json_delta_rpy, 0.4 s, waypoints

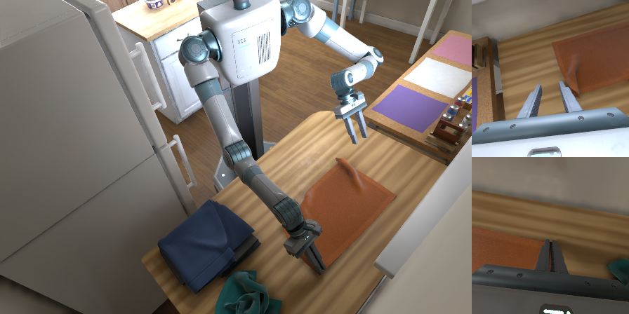R 864 -228 815, 55 14 -82, 25 -97 0, 6. L 547 233 899, 56 3 -83, 5 -100 0, 45. Base. Camera 1108 -550 1882, -60 23 -76, 49 86 -12

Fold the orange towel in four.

{"right": {"position": {"x": -0.4, "y": 0.1, "z": -0.2}, "rotation": {"roll": 0.1, "pitch": 0.4, "yaw": 0.3}, "grip": 0.06}, "left": {"position": {"x": 15.5, "y": -3.6, "z": -0.5}, "rotation": {"roll": 0.0, "pitch": -0.2, "yaw": -0.7}}}
